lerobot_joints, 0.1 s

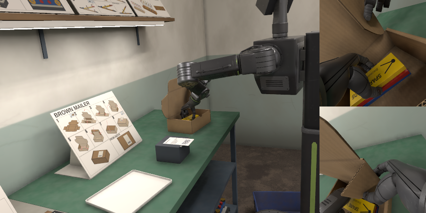R joints 81 44 -101 87 113 -24 49, 586 -74 134, -20 82 -54, 95 3 -31, 36, tips 12 16 104, 19 64 105, 7 66 105, -9 35 51, -18 34 46. L joints 85 18 -113 96 40 -63 96, 538 7 43, 0 -1 -100, -100 6 0, 39, tips 11 -14 104, 20 -65 105, 5 -65 105, -9 -36 47, -18 -35 42. Torso joints 724. Base. Camera -258 1371 517, 57 -79 -24, -82 -57 -9
{"right_j1.pos": 81.1, "right_j2.pos": 43.6, "right_j3.pos": -101.0, "right_j4.pos": 86.6, "right_j5.pos": 112.7, "right_j6.pos": -24.1, "right_j7.pos": 49.4, "right_grip.pos": 45, "right_thumb_x.pos": 12.3, "right_thumb_y.pos": 16.2, "right_thumb_z.pos": 103.8, "right_index_x.pos": 19.3, "right_index_y.pos": 64.4, "right_index_z.pos": 105.1, "right_middle_x.pos": 7.2, "right_middle_y.pos": 65.7, "right_middle_z.pos": 105.0, "right_ring_x.pos": -8.8, "right_ring_y.pos": 34.6, "right_ring_z.pos": 50.7, "right_little_x.pos": -18.3, "right_little_y.pos": 33.6, "right_little_z.pos": 46.5, "left_j1.pos": 84.6, "left_j2.pos": 18.3, "left_j3.pos": -113.5, "left_j4.pos": 95.7, "left_j5.pos": 40.2, "left_j6.pos": -62.7, "left_j7.pos": 95.6, "left_grip.pos": 48, "left_thumb_x.pos": 10.7, "left_thumb_y.pos": -13.8, "left_thumb_z.pos": 104.0, "left_index_x.pos": 20.0, "left_index_y.pos": -64.9, "left_index_z.pos": 105.0, "left_middle_x.pos": 5.1, "left_middle_y.pos": -65.2, "left_middle_z.pos": 104.7, "left_ring_x.pos": -8.6, "left_ring_y.pos": -35.9, "left_ring_z.pos": 46.7, "left_little_x.pos": -18.3, "left_little_y.pos": -35.1, "left_little_z.pos": 42.4, "t1.pos": 723.6, "forward.pos": 0.0, "left.pos": 0.0, "turn_left.pos": 0.0}

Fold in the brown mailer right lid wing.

{"right_j1.pos": 80.4, "right_j2.pos": 44.7, "right_j3.pos": -100.0, "right_j4.pos": 86.5, "right_j5.pos": 113.7, "right_j6.pos": -25.1, "right_j7.pos": 47.7, "right_grip.pos": 70, "right_thumb_x.pos": 15.3, "right_thumb_y.pos": 4.2, "right_thumb_z.pos": 103.8, "right_index_x.pos": 20.3, "right_index_y.pos": 68.4, "right_index_z.pos": 105.1, "right_middle_x.pos": 3.2, "right_middle_y.pos": 75.7, "right_middle_z.pos": 104.0, "right_ring_x.pos": -8.8, "right_ring_y.pos": 35.6, "right_ring_z.pos": 53.7, "right_little_x.pos": -18.7, "right_little_y.pos": 33.6, "right_little_z.pos": 47.5, "left_j1.pos": 83.7, "left_j2.pos": 18.0, "left_j3.pos": -113.9, "left_j4.pos": 95.0, "left_j5.pos": 39.4, "left_j6.pos": -62.1, "left_j7.pos": 95.8, "left_grip.pos": 29, "left_thumb_x.pos": 14.5, "left_thumb_y.pos": -39.7, "left_thumb_z.pos": 98.0, "left_index_x.pos": 18.9, "left_index_y.pos": -52.8, "left_index_z.pos": 103.0, "left_middle_x.pos": 4.9, "left_middle_y.pos": -53.1, "left_middle_z.pos": 102.1, "left_ring_x.pos": -8.7, "left_ring_y.pos": -36.1, "left_ring_z.pos": 46.4, "left_little_x.pos": -18.0, "left_little_y.pos": -35.1, "left_little_z.pos": 42.4, "t1.pos": 723.0, "forward.pos": 0.0, "left.pos": -0.2, "turn_left.pos": 0.0}
